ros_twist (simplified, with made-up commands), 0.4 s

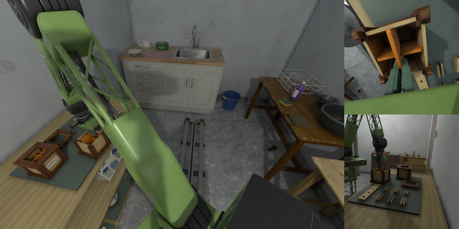R 745 17 106, -1 0 -100, 92 39 -1, 5. Base. Camera -3 131 767, 51 -57 -64, -74 -67 0

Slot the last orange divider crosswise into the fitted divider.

twist: {linear: {x: 0.000, y: 0.000, z: -0.051}, angular: {x: 0.00, y: 0.00, z: 0.00}}
gripper: {position: 0.000}
cmd_vel: {linear: {x: 0.000, y: 0.000}, angular: {z: 0.000}}
